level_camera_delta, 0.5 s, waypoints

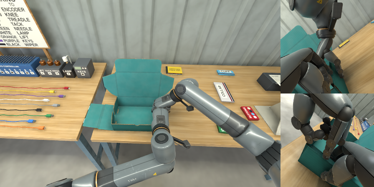R 108 584 405, 1 100 1, -100 1 1, 5, tips 16 35 124, 24 57 122, 6 57 121, -14 57 121. L 100 538 357, 3 87 49, -3 49 -87, 0, tips 26 -43 81, 25 -60 127, 6 -44 75, -13 -40 67. Base. Head 0 46. Camera 627, 0 72 70, 100 0 0

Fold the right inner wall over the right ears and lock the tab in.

R500500500500500500503t500499500i500502500m500501500r500504501 L491513501497499502500t498499499i499515495m500500500r500501500 B500500500
